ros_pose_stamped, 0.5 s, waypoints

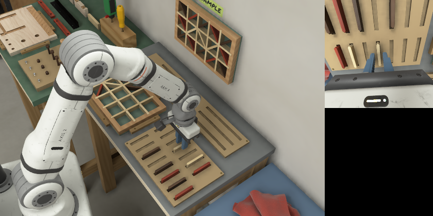R 512 80 27, -1 0 -100, -27 96 0, 20. Camera 195 -602 1049, 23 62 -75, 94 -34 0
pose: {position: {x: 0.5121, y: 0.0799, z: 0.0269}, orientation: {x: 0.134, y: -0.991, z: -0.001, w: 0.003}}
gripper: {position: 0.0199}

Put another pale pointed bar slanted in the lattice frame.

pose: {position: {x: 0.5120, y: 0.0805, z: 0.0144}, orientation: {x: 0.134, y: -0.991, z: 0.001, w: 0.000}}
gripper: {position: 0.0000}
